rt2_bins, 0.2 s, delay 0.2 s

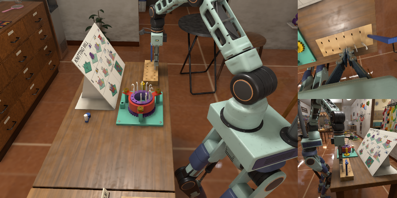R 156 -580 942, 0 0 -100, -33 -94 0, 3. Base. Camera 532 463 1573, -24 -74 -63, -95 30 0

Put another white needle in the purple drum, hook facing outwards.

0 128 128 136 128 128 128 255 128 128 128
